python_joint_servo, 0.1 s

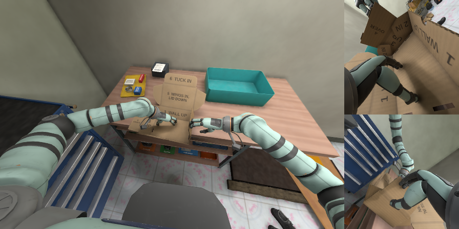R joints 28 48 -32 117 104 -51 -32, 407 -68 914, 17 48 -86, 12 86 50, 44, tips 13 11 104, 17 68 105, 3 68 105. L joints 55 49 -64 97 89 -49 -20, 483 87 814, 18 0 -98, -15 99 -3, 81, tips 14 8 102, 18 -82 106, 3 -90 105. Torso joints 250. Base. Head 6 46. Camera 131 8 1369, 60 8 -79, 11 -99 -1
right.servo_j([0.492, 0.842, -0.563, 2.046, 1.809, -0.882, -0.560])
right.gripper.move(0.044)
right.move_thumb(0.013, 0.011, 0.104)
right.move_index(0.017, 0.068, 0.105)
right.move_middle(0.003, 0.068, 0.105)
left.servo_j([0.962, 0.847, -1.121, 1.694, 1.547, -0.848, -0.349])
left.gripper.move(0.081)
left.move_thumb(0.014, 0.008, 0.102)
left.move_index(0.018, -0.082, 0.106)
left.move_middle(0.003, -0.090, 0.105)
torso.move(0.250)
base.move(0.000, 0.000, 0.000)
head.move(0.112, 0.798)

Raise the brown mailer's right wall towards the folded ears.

right.servo_j([0.495, 0.841, -0.563, 2.044, 1.811, -0.883, -0.559])
right.move_middle(0.004, 0.069, 0.105)
left.servo_j([0.956, 0.836, -1.130, 1.679, 1.534, -0.847, -0.352])
left.gripper.move(0.067)
left.move_thumb(0.017, 0.007, 0.103)
left.move_index(0.019, -0.074, 0.107)
left.move_middle(0.004, -0.089, 0.106)
